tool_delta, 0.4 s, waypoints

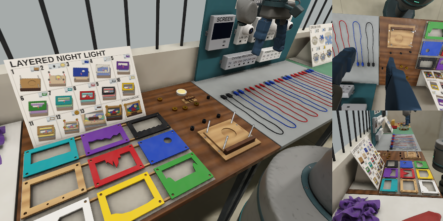R 318 189 624, -2 100 -1, -96 -2 -28, 74. Base. Camera 503, 3 59 81, 100 -5 0

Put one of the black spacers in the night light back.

R460638545490502473454 B500500500
